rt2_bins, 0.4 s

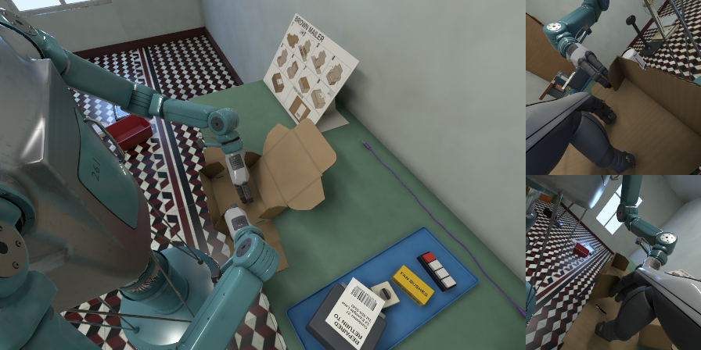R 334 -121 835, 4 23 -97, 11 97 23, 50, tips 15 14 124, 21 79 126, 4 80 125. L 404 5 817, 9 -2 -100, 11 99 -1, 67, tips 16 -5 124, 21 -86 125, 4 -87 125. Base. Camera 279 -422 1467, 26 55 -79, 89 -45 -2

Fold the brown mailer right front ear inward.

0 117 148 123 98 141 128 122 128 128 128 128 128 127 128 128 128 128 128 128 128 128 128 82 128 128 128 128 128 128 128 128 128 128 128 128
